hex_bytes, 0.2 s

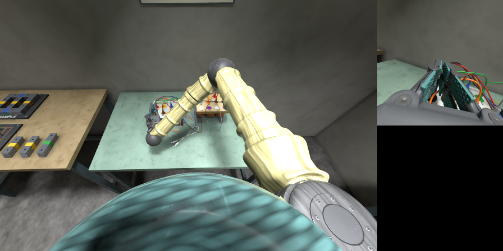R -225 649 637, -13 -6 99, 99 -2 13, 7. Base. Head -16 53. Camera 809, 0 80 60, 100 0 0

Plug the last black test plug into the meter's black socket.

88380580C800800800EEC800800800800800
